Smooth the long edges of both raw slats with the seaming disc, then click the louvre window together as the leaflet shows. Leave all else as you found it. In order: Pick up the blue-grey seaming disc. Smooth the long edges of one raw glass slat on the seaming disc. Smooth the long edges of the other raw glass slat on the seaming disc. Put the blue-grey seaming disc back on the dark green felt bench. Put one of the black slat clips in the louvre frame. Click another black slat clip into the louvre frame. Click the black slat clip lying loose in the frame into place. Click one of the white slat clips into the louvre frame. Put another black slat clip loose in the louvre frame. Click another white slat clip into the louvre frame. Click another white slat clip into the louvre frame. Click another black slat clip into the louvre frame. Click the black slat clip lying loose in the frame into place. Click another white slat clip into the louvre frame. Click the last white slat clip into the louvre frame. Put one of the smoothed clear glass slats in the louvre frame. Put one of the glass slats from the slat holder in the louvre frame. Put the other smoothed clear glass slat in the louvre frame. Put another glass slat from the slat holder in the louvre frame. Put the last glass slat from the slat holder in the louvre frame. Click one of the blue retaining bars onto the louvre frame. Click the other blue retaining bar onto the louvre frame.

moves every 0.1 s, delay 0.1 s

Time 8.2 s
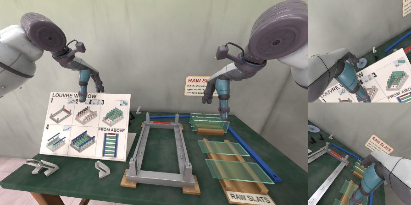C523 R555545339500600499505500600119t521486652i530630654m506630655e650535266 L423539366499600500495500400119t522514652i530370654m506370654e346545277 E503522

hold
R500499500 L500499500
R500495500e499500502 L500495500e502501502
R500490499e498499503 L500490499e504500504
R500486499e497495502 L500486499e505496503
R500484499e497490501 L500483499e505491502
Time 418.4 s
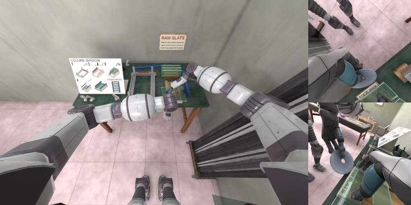C554 R539671387499598480401497488087t521504653i534611655m509612655e613595310 L524670355524559577503420560000t518453653i534434654m509433654e409617307 E500554

L500502503t502478491i498510496m499510496
L501497494498500501500i498510496
L501492483496500501500m499511495
Rm499501502 L502488476494500501500
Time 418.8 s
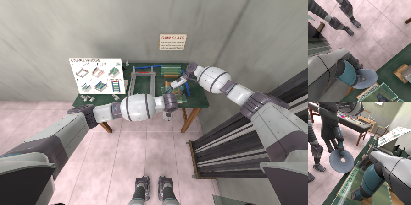C555 R539671387499598479401497488087t522504653i534611655m510612655e613595310 L524669353524560576504421561000t517452652i534435654m508432655e409617307 E500554

L500490477494500502500
L501494486
hold
L501502502499500500500
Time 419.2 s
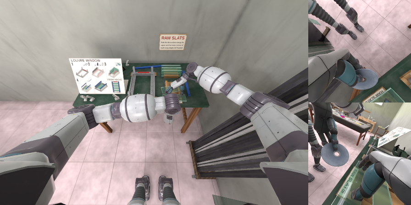C555 R539671387499598480401497488087t522504653i534611655m509612655e613595310 L524665344523565572505425566000t517452652i534435654m509432655e409617307 E500554

Rm498501501
Lt502479492i498507497
L501501503499499501500t502476490i498509496m498514493
Rt502505500 L505499506497493502500t503473488i497511495m498515492
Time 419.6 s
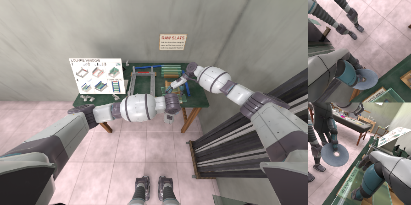C555 R539671387499598479401497487087t521504653i534611655m509612654e613595310 L524666344522566572505425566000t517452652i534435654m509432655e410617307 E500554

L509497511496486503500t503472488
L512496514495482504500
Rt502506501m499502502 L512497515495482504500m500515493
L510499517495485503500
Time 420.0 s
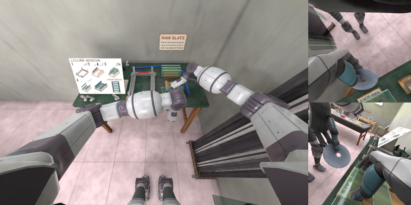C555 R539671387499598479401497487087t521504653i534611655m509612654e613595310 L527664348506570571495429570000t516451652i533436654m508432655e417618309 E500554

L507503520497490502500
L503507525499495501500i498510496m497517491
L501510526501498501500e507499502
L501508518506501502500
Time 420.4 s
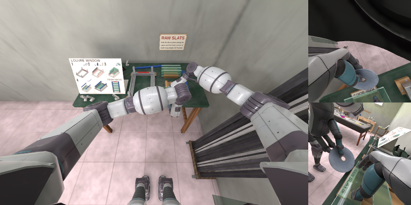C555 R539671387499598479401497487087t521504653i534611655m509612654e613595310 L528665356495572569488431572000t517451652i533436654m509432655e426618312 E500554

L502506507512502504500
L501504501516503505500i498510496m499515492
L501504501517503505500
Rm499501501 L500504502517503505500
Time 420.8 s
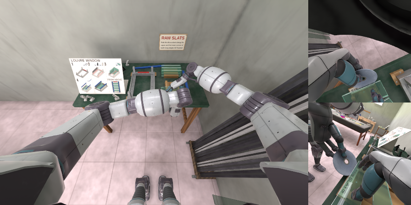C555 R539671387499598479401497487087t521504653i534611655m509612655e613595310 L529666359493557582495418557000t517452652i534435654m508433654e427617312 E500554

L501504503517503505500
L500504503516502505500
L501504503516502505500
L500504504517502505500t502470487i498509496m499515493
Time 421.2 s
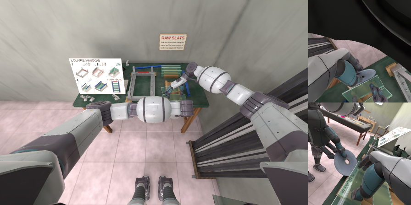C555 R539671387500598479401497488087t521504653i534611655m509612654e613595310 L529666359493537593502407537000t518453653i534435654m508432654e428617313 E500554

L498504505517503505500
L485503505511502503500
Rt501505501 L472501506
Rm501500502 L462500506
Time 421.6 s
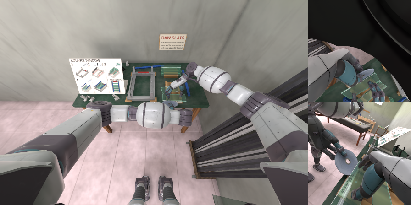C555 R539671387499598480401497488086t522505653i534611655m508613654e613595310 L525667359495524597507403524001t518453653i535434654m508430655e426617312 E500554

Rt500503501 L466500504
L494501503
L525501504
L545501503
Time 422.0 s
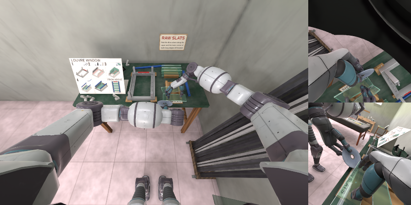C555 R540671387499598480401497488087t522504654i534611655m508611654e614595310 L518667360495524597507403524001t517453653i535434654m508430656e417615311 E500554

Rt499505500 L550501502
Rm501502501 L549500502
L542500502
L512500503502501500500
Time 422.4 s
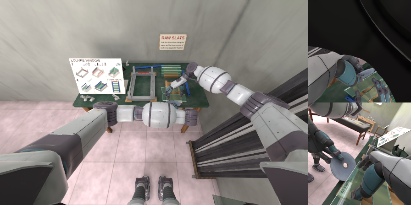C555 R539671387499598480401497489087t522505653i534611655m509612654e613595309 L537667360493524597508403524001t517453653i535433654m509429656e438618313 E500554

Rm501501502 L480500503
L458500504
Rt499502501 L452500505
L452500505
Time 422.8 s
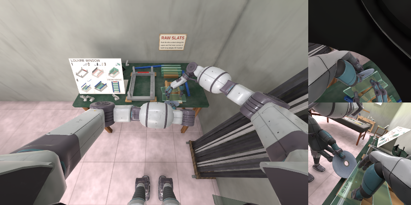C555 R539671387499598480401497488087t522505653i534611655m509612655e613595309 L526667360494524597507403524001t517453653i535433655m508429656e426617312 E500554

Rt498503500 L459501504
L490501504
L523501504
L544500503
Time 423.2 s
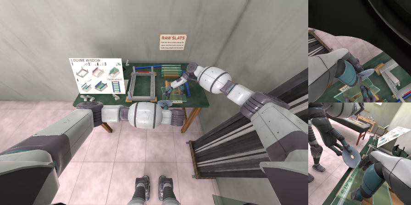C555 R540671387499598479401497489088t521503653i534611655m510611655e614596310 L520667360494523597507403524001t516452652i535434654m509428657e421616312 E500554

Rm500502501 L550500502t503471488i497510497m499521490
L550500502
L548501502502502500500m497522488
L549500502502505496500t502471487i496511495m494524486
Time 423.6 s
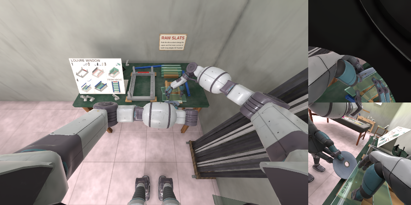C555 R539671387499598479401497489087t521504653i534611655m510612654e613595310 L536667360493523597507403524001t518452653i536432655m513428657e435618313 E500554

L552500503501510492500i497512495m496523487
L553500504501512490500t504471488i497512495m501518491
L547500504501512490500m498521489
Rm499501502 L512500504502509493500i496510496m497522488
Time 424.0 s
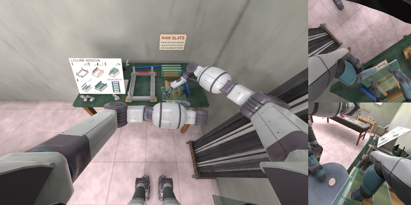C555 R539671387499598479401497488087t521504653i534611655m510612654e613595310 L559667360507524597499403524001t515452652i535433655m508428657e449619312 E500554

L473500503t504472488i497511496m499521489
Rt499503501 L447500504i497512495m503516492
L441500505
Rt499502501m500499501 L441500505
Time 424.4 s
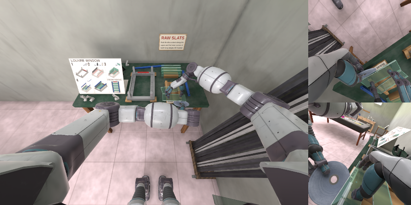C555 R539671387499598480401497488087t521505653i534611655m509613655e613595310 L547667360512523597497403524000t517451652i536432655m506429656e437619313 E500554

L450501505i496511496m500519490
L487501505
L527501504
L553501503
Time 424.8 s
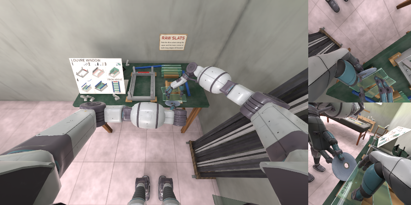C555 R540671387500598479401497488088t521503654i534611655m509610654e614595310 L538667361512523597497403523000t517451652i535432655m507429656e425617312 E500554

Rm499502502 L560501502
Rm499502502 L559500502
Rm499502502 L554500502
L535500503
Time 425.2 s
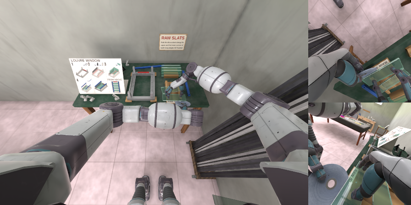C555 R539671387500598479401497488087t521504654i534611655m509612654e613595310 L559667361511523597497403523000t517451652i535432655m507429656e447619312 E500554

L515499503
Rt500503500
L501500504
L498500504
